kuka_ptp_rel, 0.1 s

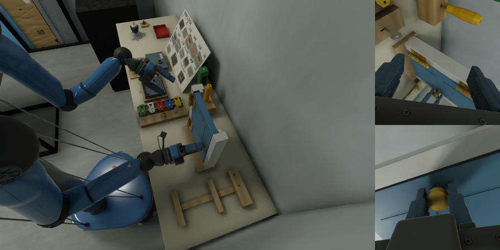R joints 1 -24 111 -95 -17 -166, 497 -287 168, 95 -31 -2, 3 14 -99, 31. L joints -5 2 117 40 -76 -121, 543 37 213, 52 -67 -53, 46 -30 84, 94. Torso joints 706. Base. Camera 266 -491 862, 31 39 -86, 82 -58 3

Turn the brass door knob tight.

R: PTP_REL {A1 0.04, A2 -0.02, A3 0.04, A4 -0.15, A5 0.07, A6 0.08}
R: GRIP(0.0)
